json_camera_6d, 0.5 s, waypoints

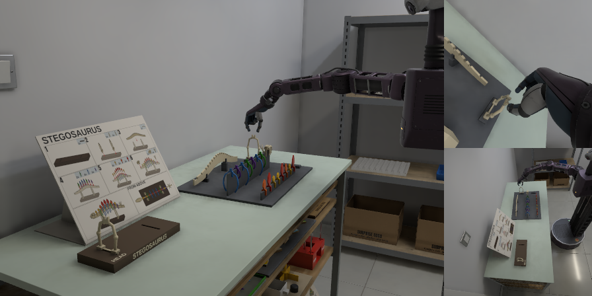R 133 -79 1800, 0 98 22, -90 -10 43, 15, tips 13 20 104, 13 59 105, 6 36 62, -8 34 55, -18 33 50. Base. Camera 474, 0 -98 -22
{"arm": {"position": [0.133, -0.079, 1.800], "rotation": [-0.441, 0.196, -0.876, -0.897, -0.102, 0.429], "gripper": 0.015, "thumb": [0.013, 0.020, 0.104], "index": [0.013, 0.059, 0.105], "middle": [0.006, 0.036, 0.062], "ring": [-0.008, 0.034, 0.055], "little": [-0.018, 0.033, 0.050]}, "base": [0.000, 0.000, 0.000]}

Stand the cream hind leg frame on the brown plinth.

{"arm": {"position": [0.133, -0.058, 1.802], "rotation": [-0.441, 0.197, -0.876, -0.897, -0.101, 0.429], "gripper": 0.015, "thumb": [0.013, 0.019, 0.104], "index": [0.013, 0.059, 0.105], "middle": [0.006, 0.036, 0.062], "ring": [-0.008, 0.034, 0.055], "little": [-0.017, 0.033, 0.049]}, "base": [0.000, 0.000, 0.000]}
